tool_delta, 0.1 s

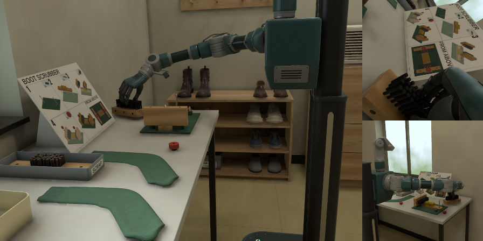R -252 348 1563, -37 93 -4, -53 -24 -81, 28, tips 17 25 124, 20 68 125, 4 68 125, -12 69 121, -28 65 109. Base. Camera 1176, -1 27 96, 100 5 0

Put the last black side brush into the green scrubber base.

R497505483506500495485t501531488i500481494m500490496r500497499l500500500 B500500500
